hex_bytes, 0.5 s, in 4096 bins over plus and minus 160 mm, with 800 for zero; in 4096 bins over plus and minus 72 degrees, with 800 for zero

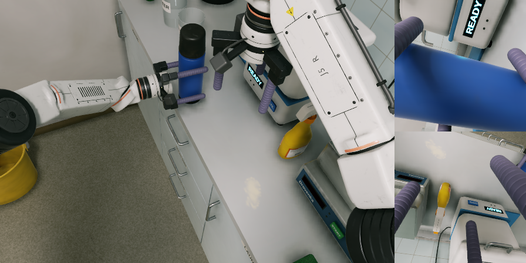R 120 480 432, 0 100 0, -100 0 5, 98. L 41 727 695, 94 0 33, 17 87 -47, 116. Camera 833, 4 83 56, 100 -5 0

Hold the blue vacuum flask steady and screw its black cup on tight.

7FF80280080080080027082E7E1410800800800000
